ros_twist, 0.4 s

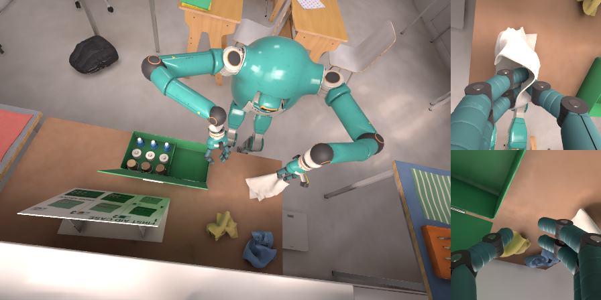R 467 -209 183, 32 19 -93, -51 86 0, 28, tips 0 -23 145, 12 22 146, -12 22 147. L 515 66 239, 4 -17 -98, 21 -96 17, 0, tips 0 5 146, 12 -5 148, -12 -3 147. Base. Camera 840 -290 1028, -45 12 -89, -11 98 18

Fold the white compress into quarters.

right_twist: {linear: {x: -0.022, y: -0.069, z: 0.029}, angular: {x: 0.04, y: -0.05, z: 0.12}}
right_gripper: {position: 0.028}
right_thumb: {thumb_x: 0.000, thumb_y: 0.000, thumb_z: 0.000}
right_index: {index_x: 0.000, index_y: 0.000, index_z: 0.000}
right_middle: {middle_x: 0.000, middle_y: 0.000, middle_z: 0.000}
left_twist: {linear: {x: -0.016, y: -0.081, z: 0.108}, angular: {x: 0.32, y: -0.09, z: 0.25}}
left_gripper: {position: 0.000}
left_thumb: {thumb_x: 0.000, thumb_y: 0.000, thumb_z: 0.000}
left_index: {index_x: 0.000, index_y: 0.000, index_z: 0.000}
left_middle: {middle_x: 0.000, middle_y: 0.000, middle_z: 0.000}
cmd_vel: {linear: {x: 0.000, y: 0.000}, angular: {z: 0.000}}
